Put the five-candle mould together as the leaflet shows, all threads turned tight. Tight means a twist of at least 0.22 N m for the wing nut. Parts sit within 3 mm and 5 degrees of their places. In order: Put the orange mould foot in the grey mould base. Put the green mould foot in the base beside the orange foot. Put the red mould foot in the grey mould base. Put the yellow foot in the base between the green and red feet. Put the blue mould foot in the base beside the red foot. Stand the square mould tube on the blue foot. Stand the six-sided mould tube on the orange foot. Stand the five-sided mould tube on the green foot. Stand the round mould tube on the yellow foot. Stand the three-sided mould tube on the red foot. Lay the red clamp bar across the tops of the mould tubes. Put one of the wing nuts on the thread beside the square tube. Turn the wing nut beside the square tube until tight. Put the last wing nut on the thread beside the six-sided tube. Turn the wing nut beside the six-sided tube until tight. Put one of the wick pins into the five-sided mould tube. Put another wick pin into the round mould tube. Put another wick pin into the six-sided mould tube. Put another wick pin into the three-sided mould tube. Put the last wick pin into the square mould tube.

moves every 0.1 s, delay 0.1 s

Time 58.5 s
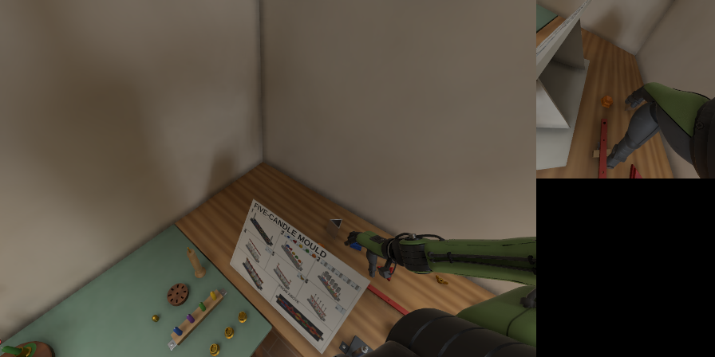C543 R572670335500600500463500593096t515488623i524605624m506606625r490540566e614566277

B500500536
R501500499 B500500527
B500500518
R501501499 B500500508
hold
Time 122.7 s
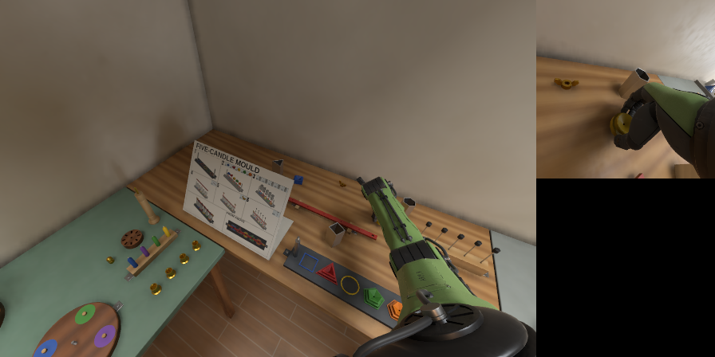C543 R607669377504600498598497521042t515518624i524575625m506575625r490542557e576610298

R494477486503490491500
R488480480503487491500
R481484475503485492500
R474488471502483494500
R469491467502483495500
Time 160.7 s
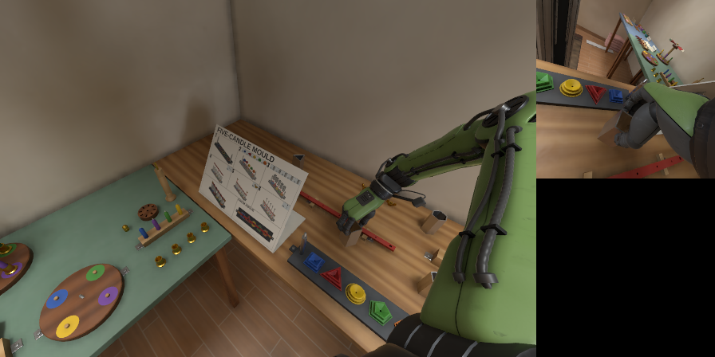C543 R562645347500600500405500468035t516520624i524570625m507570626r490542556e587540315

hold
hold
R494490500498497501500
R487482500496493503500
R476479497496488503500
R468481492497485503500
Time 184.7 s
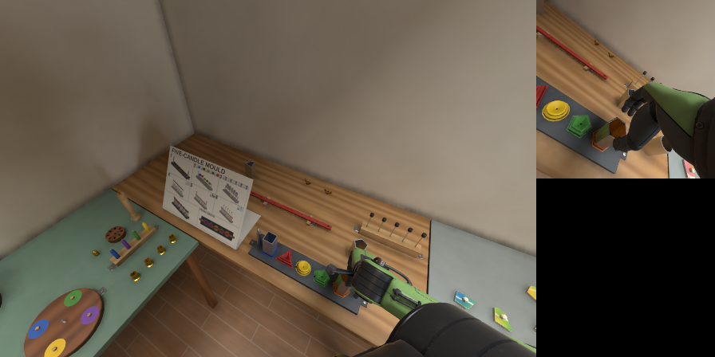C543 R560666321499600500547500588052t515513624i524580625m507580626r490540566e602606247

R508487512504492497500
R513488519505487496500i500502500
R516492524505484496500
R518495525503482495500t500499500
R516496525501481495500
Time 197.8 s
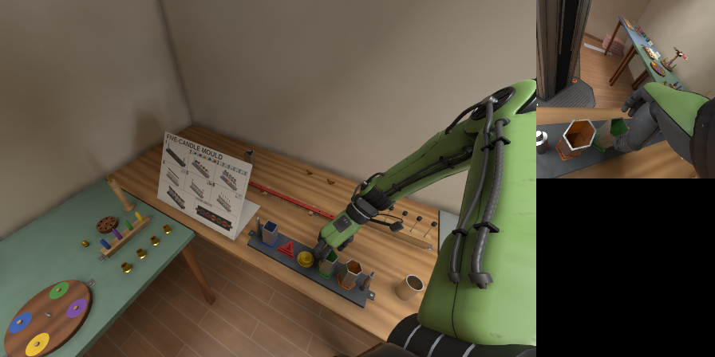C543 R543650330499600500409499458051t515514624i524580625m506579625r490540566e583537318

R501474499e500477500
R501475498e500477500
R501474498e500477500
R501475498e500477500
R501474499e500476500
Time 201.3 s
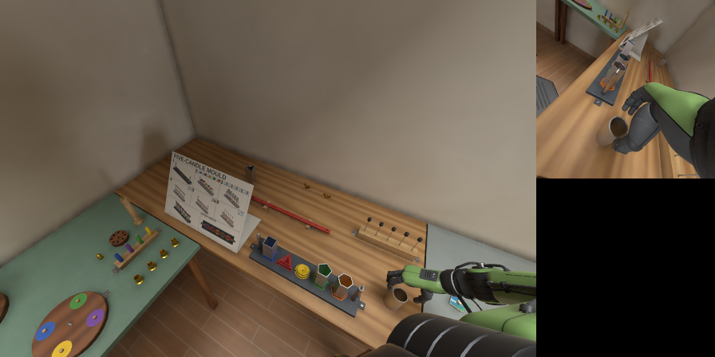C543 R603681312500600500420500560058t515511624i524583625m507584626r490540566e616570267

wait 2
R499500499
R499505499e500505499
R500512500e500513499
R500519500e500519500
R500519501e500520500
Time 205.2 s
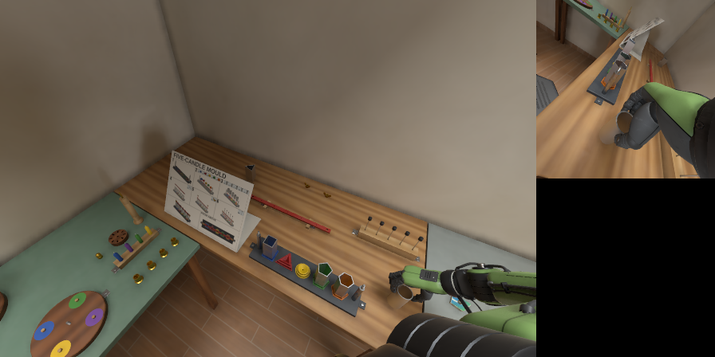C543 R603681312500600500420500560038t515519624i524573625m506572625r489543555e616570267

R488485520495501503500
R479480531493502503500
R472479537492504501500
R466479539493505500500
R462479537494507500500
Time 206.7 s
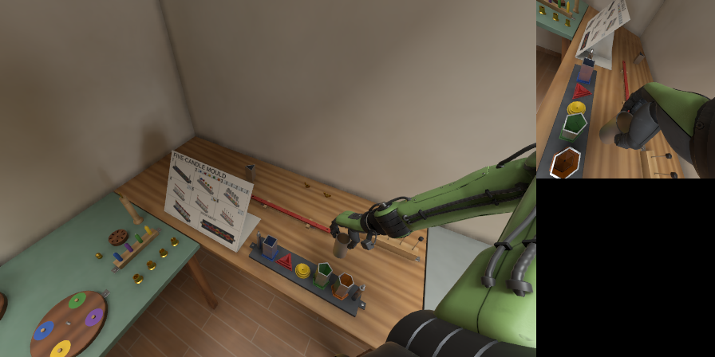C543 R554655344509600497449507586038t515519624i524573625m506572625r489543555e598544306

R457468495505512502500
R458470492503511504500
R462475490501510505500
R469482490500509505500
R479492491499506504500
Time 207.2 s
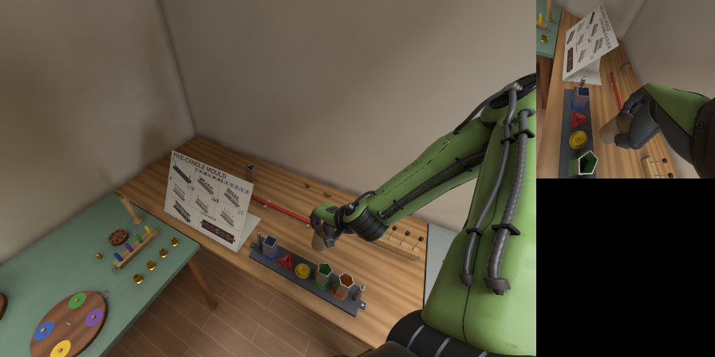C543 R532640340503600502468499595038t515519624i524573625m506572625r489543555e578529319

R488500494498504502500
R495502497
hold
hold
hold
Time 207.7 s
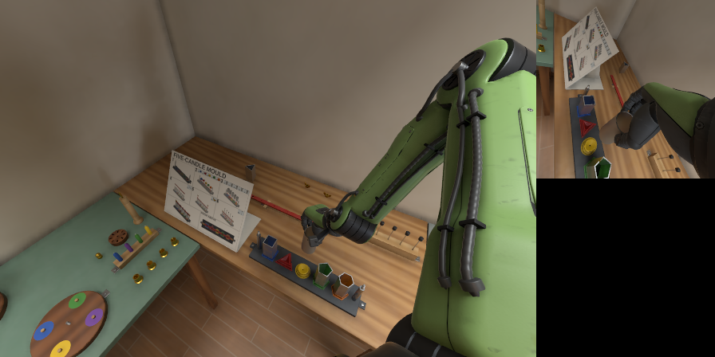C543 R529640338501600500472500596038t515519624i524573625m506572625r489543555e570527322

R500504500e500504500
R500510500e500510500
R500517500e500517500
R500523500e497521502
R500528500e492524504
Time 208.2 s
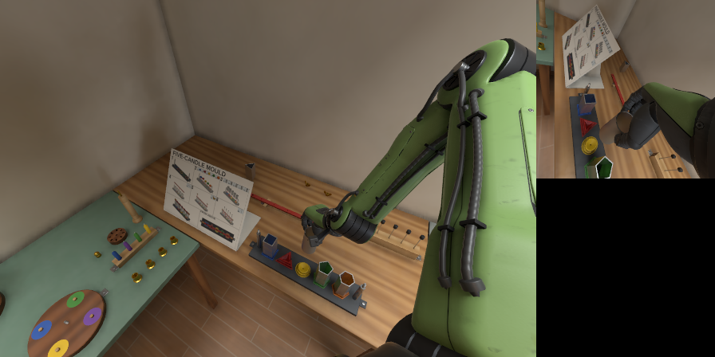C543 R529640339501600500472500596038t515519624i524573625m506572625r489543555e570529323

R499529499e492525504
R499527500e495524503
R499525500e497524501
R500525499e498524501
R500524499e500523500
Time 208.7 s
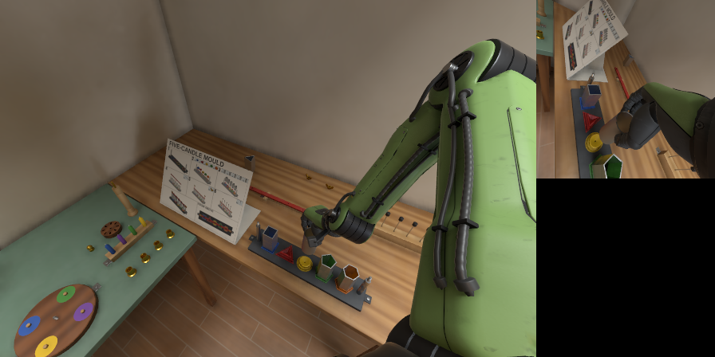C543 R529641339502600499472501596038t515519624i524573625m506572625r489543555e567528324

R500524499e501523500
R500524500t500519496i498491498m500491498e500523500
R500524500e500523500
R500524500e500523500
R500521499e504522498
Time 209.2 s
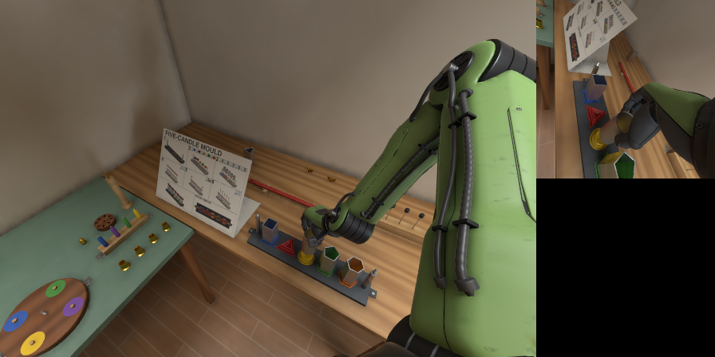C543 R529641339502600499472501596038t514519624i523573625m506573626r489543555e568529324

R499515499e508519496
R500508500e505511497
R500502500
hold
hold
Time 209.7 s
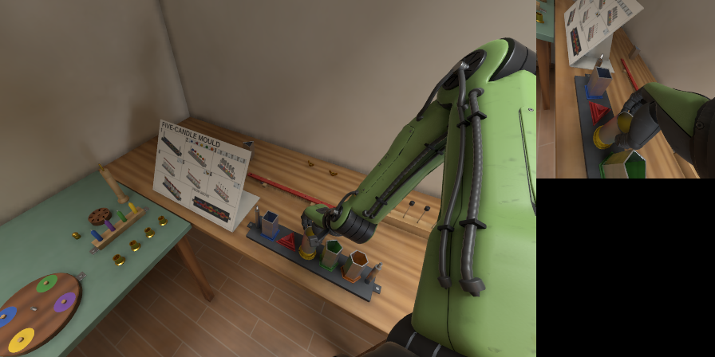C543 R529640338501600500471500596038t514519624i523573625m506573626r489543555e570527323

hold
R500501500
R500506500e499505500
R500511500e500512500
R500514500e501514500
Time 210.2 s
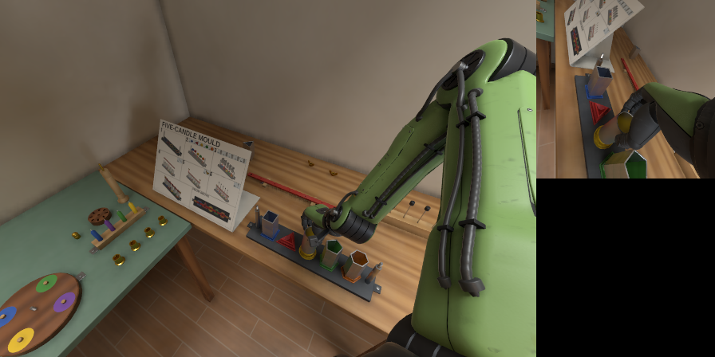C543 R529640339501600500472500596038t514519624i523573625m506573626r489543555e570527323

R500510500e500510500
Re499504500
hold
hold
Rt502518496
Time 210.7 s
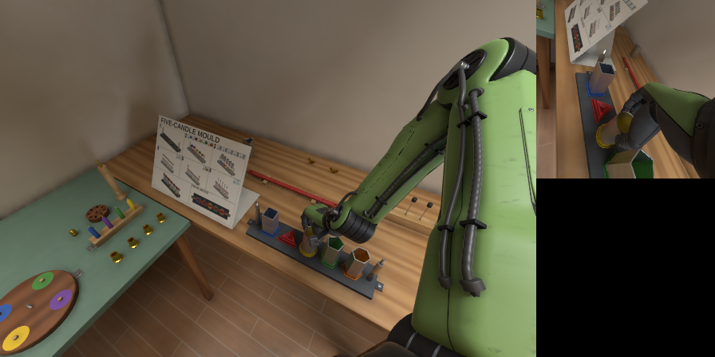C543 R529640339501600500472500596038t514519624i523572625m506572625r489543555e570527323

Rt501509499i500496499m500496499
Rt500499500i500501500m500501500
Rt500498500i500502500m500502500
Rt500498500i500503500m500503500
Rt500497500i500504500m500504500
Rt500496500i500505500m500506500r500499503
Rr500499505
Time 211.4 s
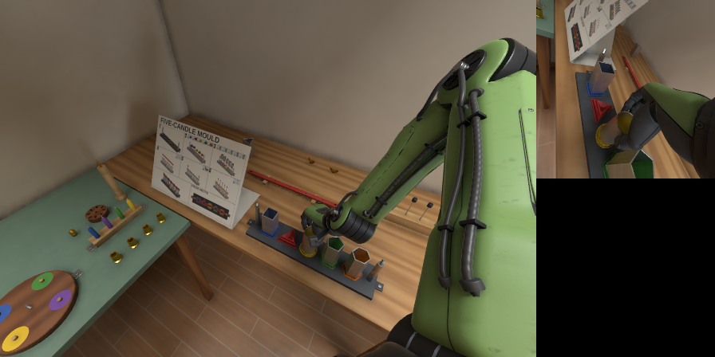C543 R529640339501600500472500596046t514515624i524577625m506577626r489543555e570527323

Rt501499500r501499505
Rt501500500r501499506
Ri500501500r500499505
Rr500499505
hold
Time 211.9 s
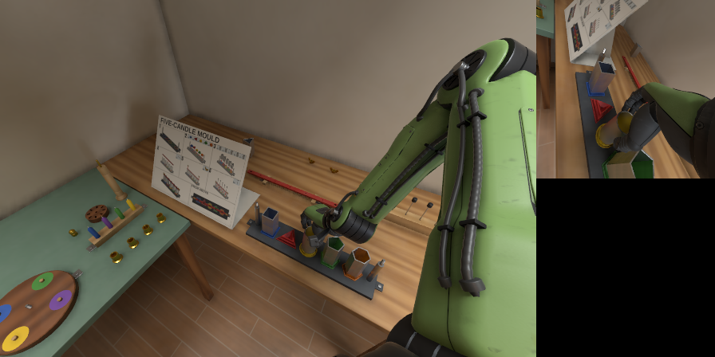C543 R529640339501600500472500596052t515513624i524580625m506580626r490541564e570527323

hold
R500499500
R500494500e499494500
R500486499e498486501
R500478499e501479499
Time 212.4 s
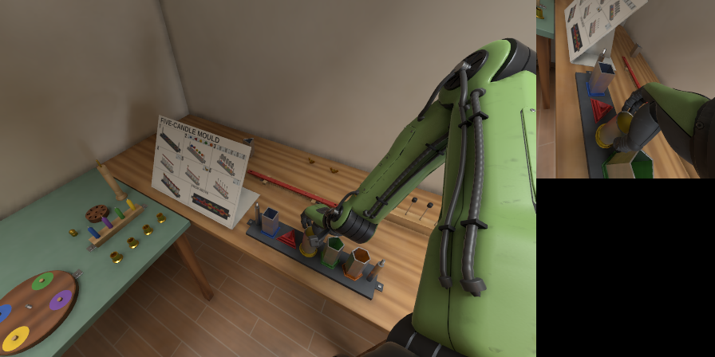C543 R529640338501600500472500596052t515513624i524580625m506580626r490540566e570527323

R500473500e506476497
R500472500e506476497
R500475500e501476500
R500482500e493479504
R499491500e494488503
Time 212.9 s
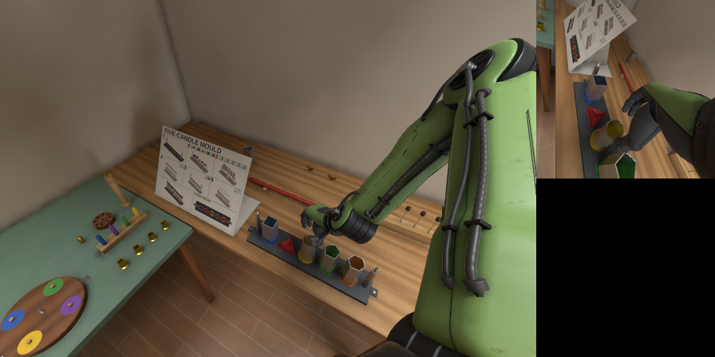C543 R529639338501600501471500596052t515513624i524580625m506580626r490540566e570526322

Re497497501
R500501500
hold
hold
R504496511502499500500t500499500i500501500m500501499
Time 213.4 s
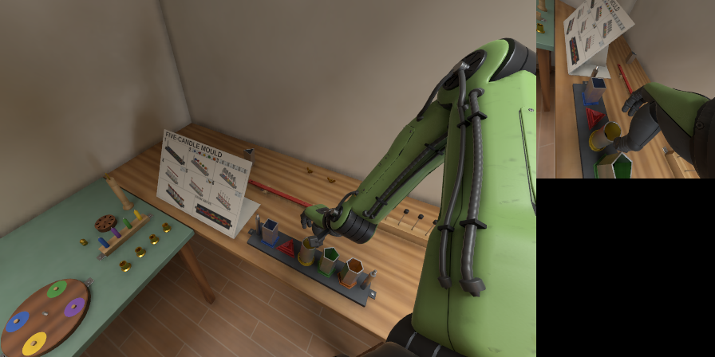C543 R529640338501600500471500596052t515513624i524580625m506580626r490540566e570527323

R510494523504498500500
R520496534505496499500m500501500
R528500540504495499500
R533501543503495499500
R536501542502495499500
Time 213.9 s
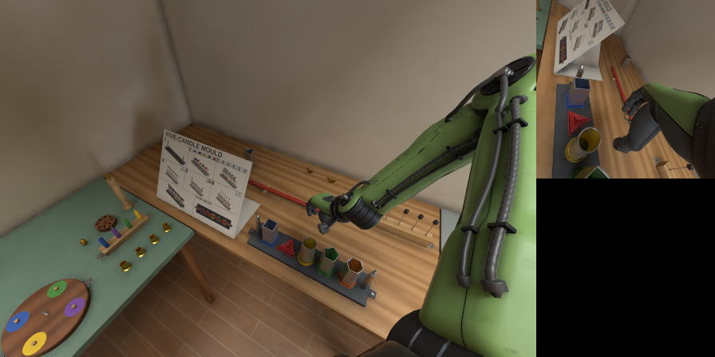C543 R538639353502600506466495594054t515513624i524581625m506582625r490540566e585531314

R539502539500494500500
R541501536498493501500
R544499531497493502500
R546497526496493502500
R549495521495493502500
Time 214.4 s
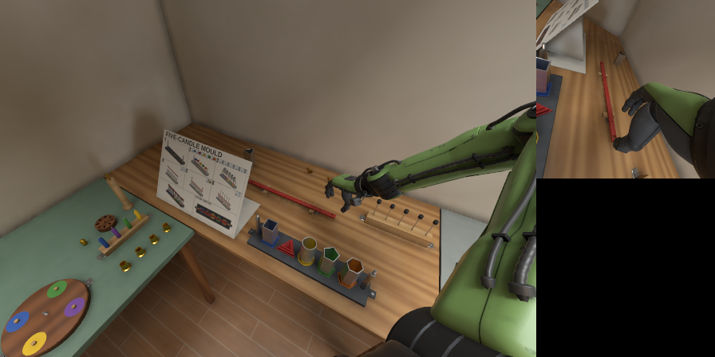C543 R561639373499600504454496589054t515513624i524581625m506582625r490540566e595537307

R551494516496493501500
R553494511497494500500
R553494506499495498500
R553495502500496498500
R553495498500497497500
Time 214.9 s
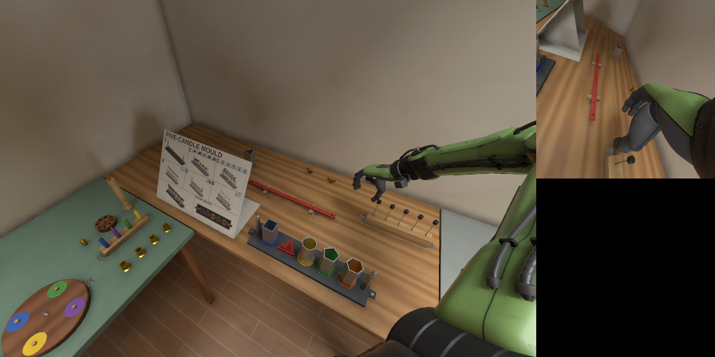C543 R586636378499600499446500584054t515513624i524581625m506582625r490540566e599542304

R553496493501497497500
R553497489502496497500
R552499484502496497500
R550500481502497497500
R544503479502498497500
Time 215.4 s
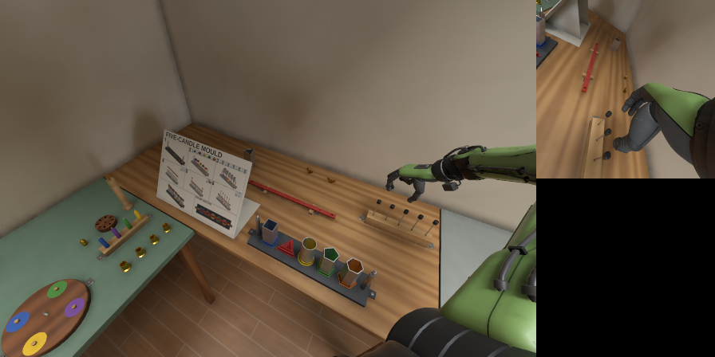C543 R616635372504600503440500580054t515513624i524581625m506582625r490540566e605549297

R537505479502498497500
R526508483502499497500
R516509489502500497500
R507506495501500498500
hold
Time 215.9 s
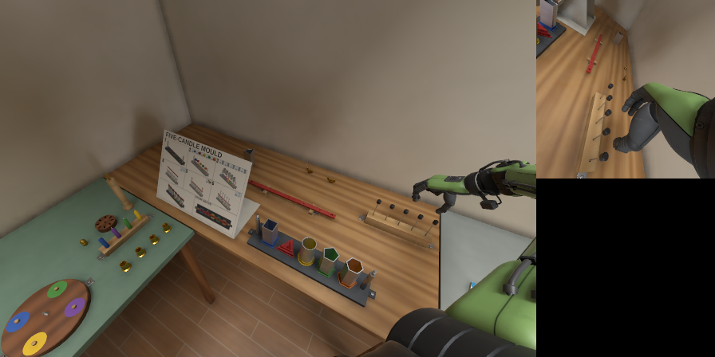C543 R628638365508599506439500579054t515513624i524581625m506582625r490540566e608554292

hold
hold
hold
B501500501
B506500507
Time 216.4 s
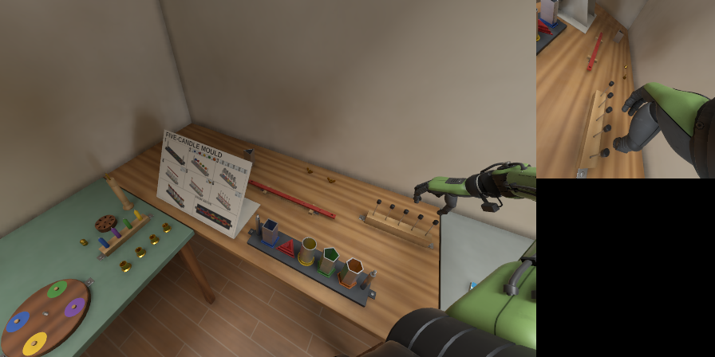C543 R628638365508599506439500579054t515513624i524581625m506582625r490540566e608554292

B516500519
R498500502 B528501534
B540502548
R496501505 B550503558
B557503566
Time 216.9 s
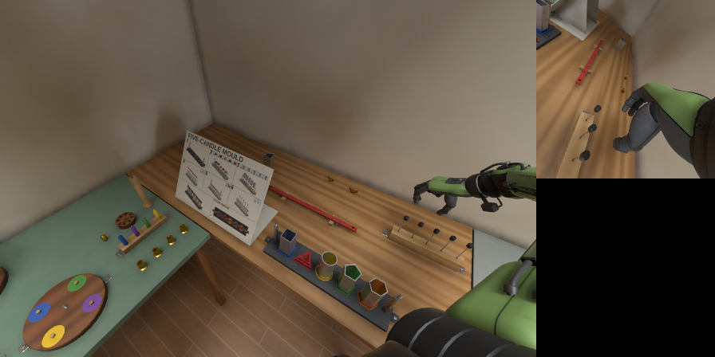C543 R628639365508599506439500579054t515512624i524581625m506582625r490540566e608554292

R497499501 B562504572
R498499500 B566505577
B567505578
B566505576
B562504571
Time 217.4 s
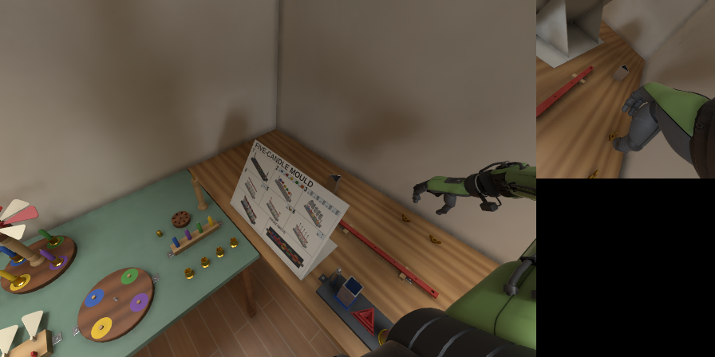C544 R628639364508599506439501579054t515512624i524581625m506582625r490540566e611554285

B557504565
B548503556
B539502545
R501499498 B528501531
R502499496 B516501518
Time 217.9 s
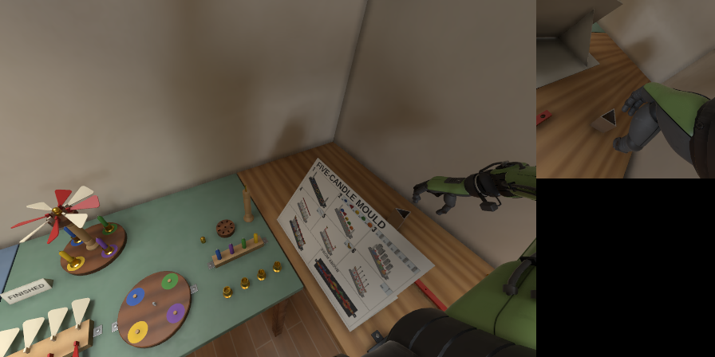C544 R628639364509599506439501579054t515512624i524581625m506582625r490540566e609554290

R503499496
hold
hold
R500499500
hold
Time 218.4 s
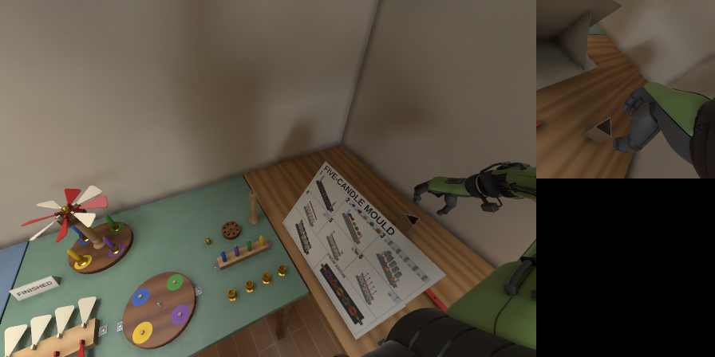C543 R628638365508599506439500579054t515512624i524581625m506582625r490540566e608554293

hold
hold
hold
R496499502 B500500500
R492499505500499500500
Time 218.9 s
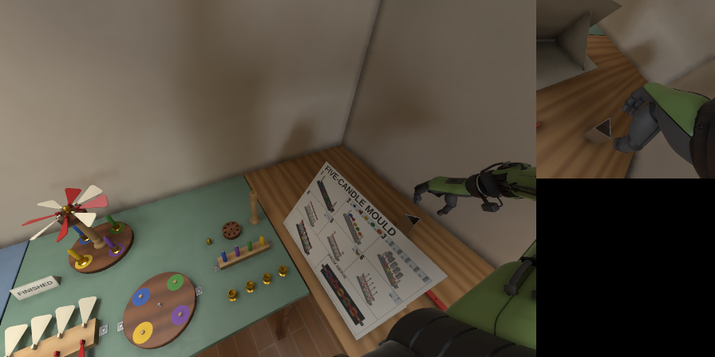C543 R628638365508599506439500579054t515512624i524581625m506582625r490540566e608554293

R491498506
R493499504500499500500
R496499501
hold
R500500500
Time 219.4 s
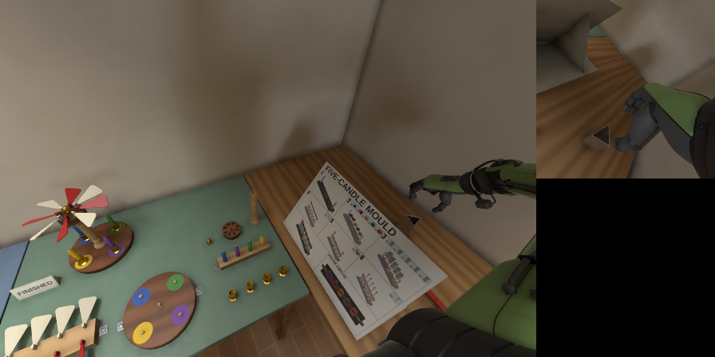C543 R625638367508599506438500578054t515512624i524581625m506582625r490540566e607553293

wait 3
R500501500
R500507500e500508499
R500516500e500517500
R500524500e500524499
R500528501e501525499
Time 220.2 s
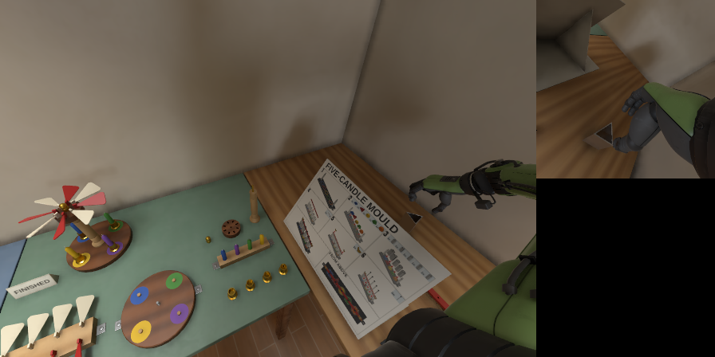C543 R625638366508599506438500578054t515512624i524581625m506582625r490540566e608552293

R500529501e501525498
R500526500e501524499
R500524500500499501500e500524499
R500524501e500524499
R501522501e500523500
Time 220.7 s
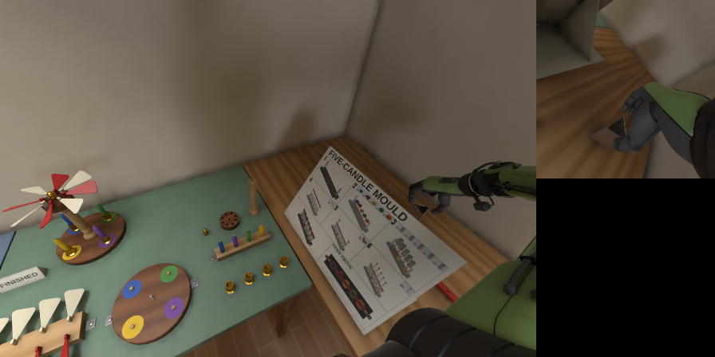C543 R625639366509599507438500578054t515512624i524581625m506582625r490540566e608552293

R501516501e499520502
hold
hold
hold
hold
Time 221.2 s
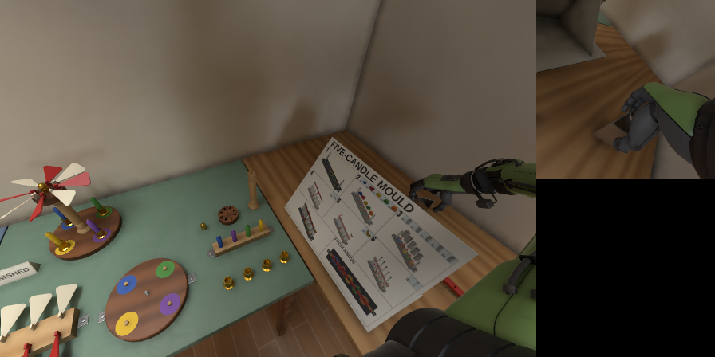C543 R625638367508599507437500578054t515512624i524581625m506582625r490540566e608553293

hold
hold
R499501500
R499501500
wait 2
Rt500505500i500495500m500495500
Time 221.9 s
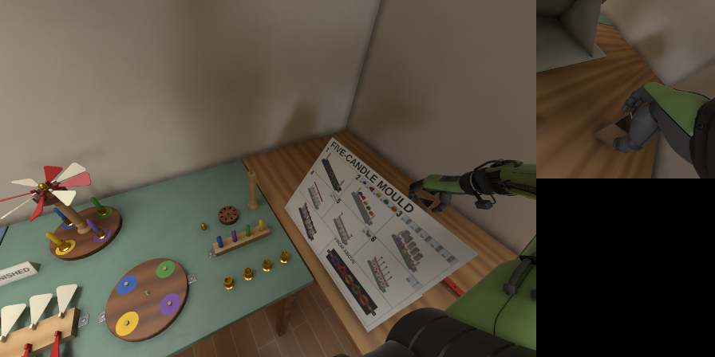C543 R625638367508599507438500578054t515512624i524581625m506582625r490540566e608553293

hold
Rt500505500i500495500m500495500
Rt500504500i500496500m500495500
Rt500504500i500496500m500495500
Ri500496500m500495500
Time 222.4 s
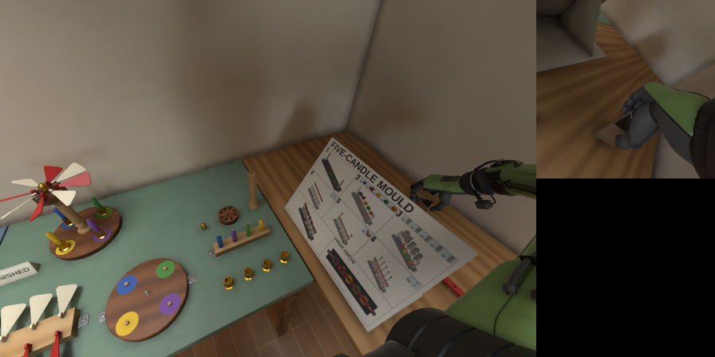C543 R625638367508599507438500578040t515519624i524574625m506574625r490540566e608553293

Rt500504500i500496500m500495500
Rt500499500i500496500m500495500
Ri500496500m501500500
Ri500496500m500501500
Ri500495500
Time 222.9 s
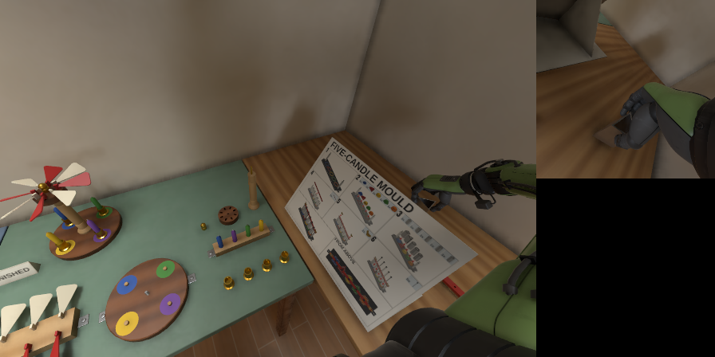C543 R625638367508599507438500578037t515518624i524570625m506571626r490540566e608553293

Ri500495500
Ri500495500
Rt501504500i499499500m500498500
Rt501512498i499496498m500494498r500500498
Rt502519497i499493498m500491497r500500497
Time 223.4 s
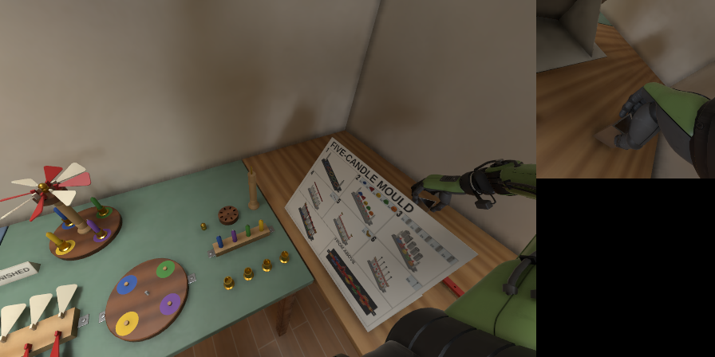C543 R625638367508599507438500578035t515519624i524567626m506571626r490540566e608553293

Rt501516497i499493498m500493497
Ri499492498m500493498r500500497
Ri498491498r500500497
Ri498492498
Rr500500497
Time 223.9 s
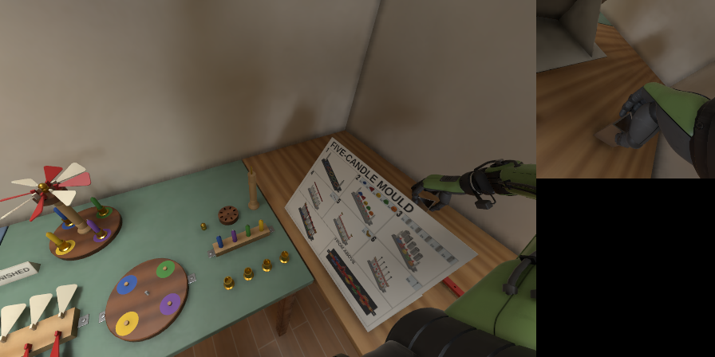C543 R625638366508599507438500578032t515521624i524567625m506569625r490540561e608553293

R500499500
R500496500e500496500
R500490500r500501498e500490500
R500483500e500483500
R499477500e500479501
R499473499t502516497i499491498m500492498r500501498e499476501
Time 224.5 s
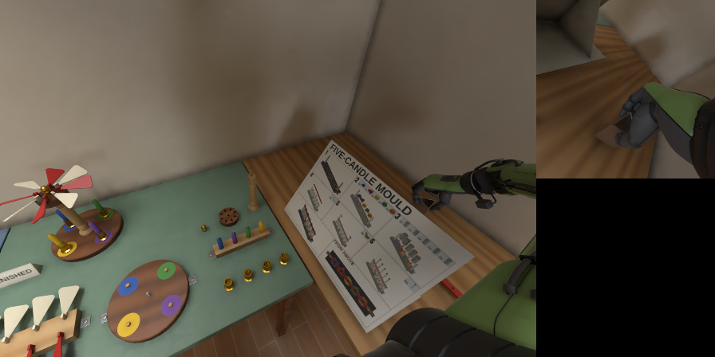C543 R625638367508599507438500578032t515521624i524567625m506569625r490541557e607552293

R499470499t502518496i498490497m500491497e499475501
R499472499t502519495r500501499e499476501
R499475499t502520495i498490497r500501500e500476501
R499475499e500477500
R499475499i498489497m501491497e500477500
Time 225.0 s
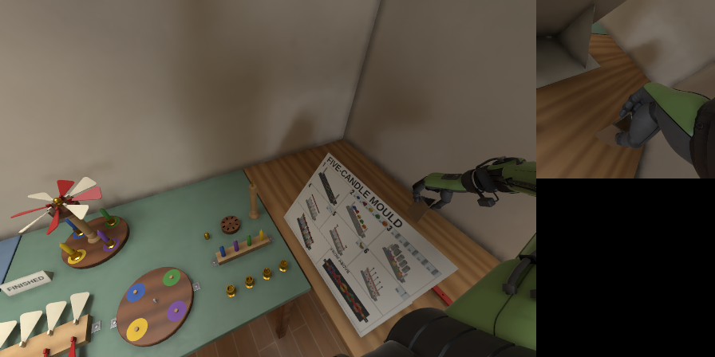C543 R625637367507600506437500578031t515522624i524566625m505569625r490543556e607553294

R499475499e500477500
R499475499e500477500
R499475499e500477500
R499475499e500476500
R499475499e500477500
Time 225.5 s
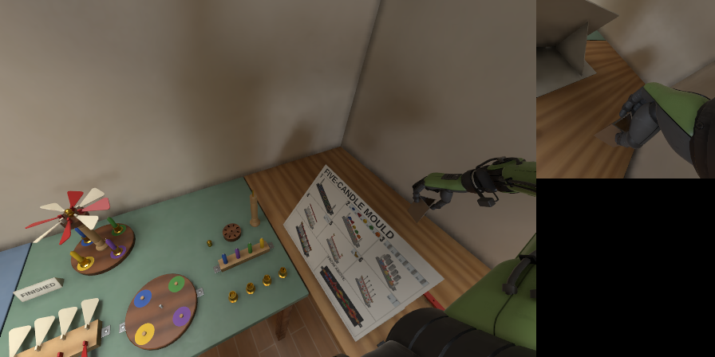C543 R625636367507600506437500578031t515522624i524566625m506569625r490543556e607553294

R499475498e500477500
R499475498e500477500
R499476499e500477500
R499477499e500477500
R499480499e500478499
